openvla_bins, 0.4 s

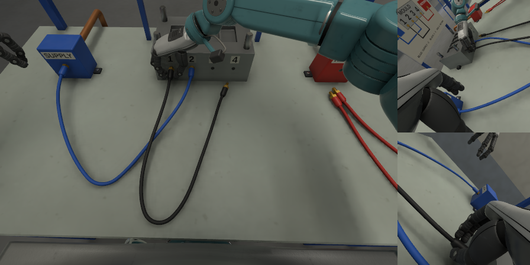R -81 -164 523, -14 44 89, -99 -14 -9, 17, tips 15 29 124, 23 61 126, 8 62 124. L -413 -118 367, 0 51 86, -78 54 -32, 96, tips 15 12 123, 21 -104 125, 4 -107 125. Base. Head 1 59. Camera 419, 0 -52 -86

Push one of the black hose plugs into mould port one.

127 149 120 126 123 120 29 128 132 129 129 122 128 126 125 129 128 128 128 128 128 128 255 128 128 128 128 128 128 128 128 128 128 128 128 128 128
